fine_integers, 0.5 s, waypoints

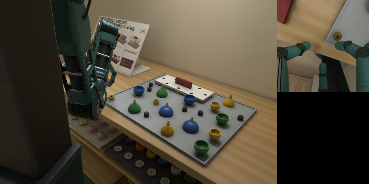R 374 93 86, 1 1 -100, -50 -87 -2, 62, tips 0 -40 152, 34 20 153, -34 19 153. Base. Camera -317 -308 468, 84 28 -47, 33 -94 3
37426,9263,8613,-30204,8067,-66,6175,0,-3955,15223,3379,1951,15265,-3374,1948,15266,0,0,0

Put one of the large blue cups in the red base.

47716,-4021,8938,-26867,16342,-54,6234,0,-3932,15219,3383,2011,15271,-3378,2008,15272,-12,0,-1
